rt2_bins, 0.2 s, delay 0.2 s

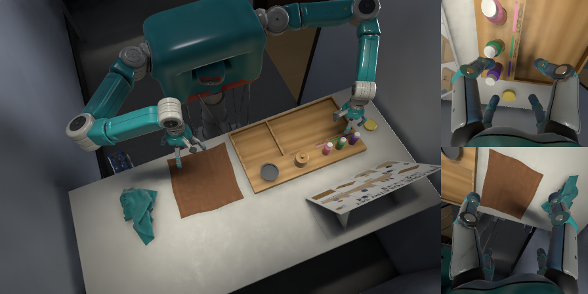R 372 -200 360, 1 1 -100, -43 -90 -1, 126, tips 0 -73 123, 72 0 123, 0 72 123, -72 0 123. L 392 481 143, 3 0 -100, -57 -82 -1, 84, tips 0 48 123, 48 0 123, 0 -49 123, -46 0 124. Base. Camera 901 -178 1355, -43 9 -90, 32 94 -6

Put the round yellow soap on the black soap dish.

0 128 128 128 128 128 128 0 128 128 128 128 128 128 128 128 128 128 128 128 129 166 126 128 128 128 104 128 125 128 128 128 128 128 128 128 128 128 128 128 128 128
